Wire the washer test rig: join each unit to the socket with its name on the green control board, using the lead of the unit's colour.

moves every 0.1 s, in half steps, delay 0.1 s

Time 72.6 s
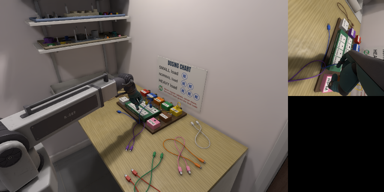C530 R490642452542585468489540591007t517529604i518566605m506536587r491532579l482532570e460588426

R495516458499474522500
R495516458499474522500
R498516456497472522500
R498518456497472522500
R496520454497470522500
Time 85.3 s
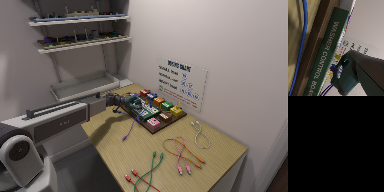C530 R495656481586537465538498592000t518538604i519559605m507533570r492529563l482531556e435627450

hold
hold
hold
hold
hold
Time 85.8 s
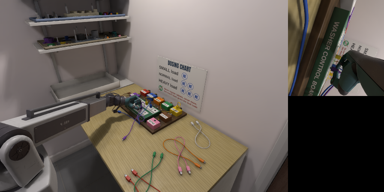C530 R495656481586538465538498592000t518538603i519560604m507533570r492529563l483531556e435627450

hold
R502500500
Rt506529472i507474478
Rt506528473i507474479m500500499l501500500
R498502502t505525477i506477483m500499498r500500498l501500499
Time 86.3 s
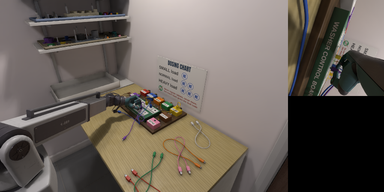C530 R495656481586538465538498592000t518538603i519560604m507533570r492529563l483531556e435627450

R496504501t504522481i504481487l501500498
R498508502i504482488l501500499
R500512502t504524477i505479485m500500501l501500501
R502516500t505526474i506476481
R504516501t506528470i507474477m500501501r499500500
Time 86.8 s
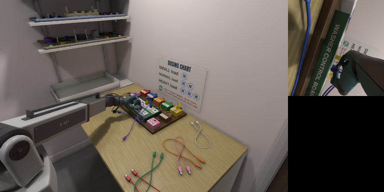C530 R494657482586537465538498592000t518539604i519560605m507532569r492528562l483531555e434628450

R504514501t506530467i508472474l500500502
hold
R504508501
R504504501
R504500501
R504498501
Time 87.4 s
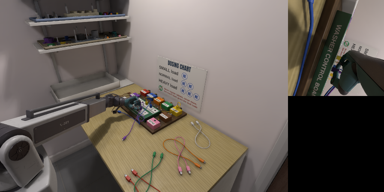C530 R494658481586538465538498592000t517539604i519560604m507532569r492528563l482531556e434629450

hold
hold
Rt504524479i505478484
Rt501508495i501493496r500500499l500500501
Rt499500500i500501500r500500499l500500499
